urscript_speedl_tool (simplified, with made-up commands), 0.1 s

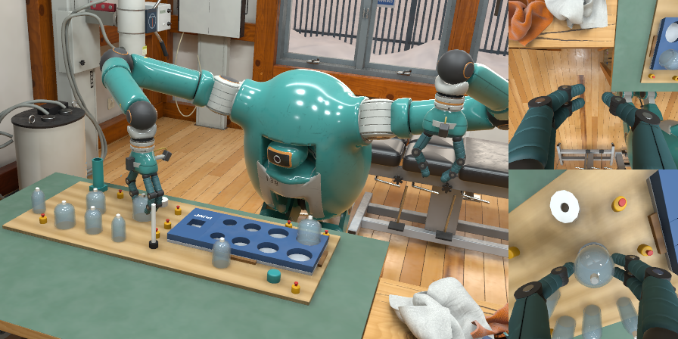R -249 640 1362, 0 100 0, 71 0 -71, 51, tips 0 -34 145, 12 34 146, -12 34 146. L 430 447 1192, 0 100 -1, -92 0 39, 24, tips 0 21 146, 12 -20 147, -12 -20 147. Base. Camera 690, 2 36 93, 100 -6 0

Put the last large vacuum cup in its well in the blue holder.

right: speedl(in_tool([0.000, 0.000, -0.009, 0.00, 0.00, 0.00]), a=5)
right: rq_move(184)
right: set_thumb([0.000, 0.000, 0.000])
right: set_index([0.000, 0.000, 0.000])
right: set_middle([0.000, 0.000, 0.000])
left: speedl(in_tool([0.000, 0.000, 0.000, 0.00, 0.00, 0.00]), a=5)
left: rq_move(205)
left: set_thumb([0.000, 0.000, 0.000])
left: set_index([0.000, 0.000, 0.000])
left: set_middle([0.000, 0.000, 0.000])
set_base([0.000, 0.000, 0.00])
